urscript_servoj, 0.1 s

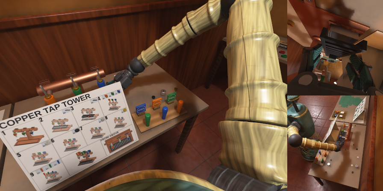R joints 128 33 26 107 22 -42 -120, 687 -65 820, -13 83 -55, -99 -15 0, 78. Torso joints 468. Base. Camera 126 -33 1320, 66 -29 -69, -40 -92 0
servoj([2.2369, 0.5714, 0.4571, 1.8762, 0.3906, -0.7414, -2.0990])
rq_move(77)
set_torso([0.468])
set_base([0.000, 0.000, 0.0000])

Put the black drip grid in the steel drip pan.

servoj([2.2216, 0.5454, 0.5021, 1.9179, 0.4194, -0.6438, -2.0866])
rq_move(108)
set_base([0.000, 0.000, -0.0006])
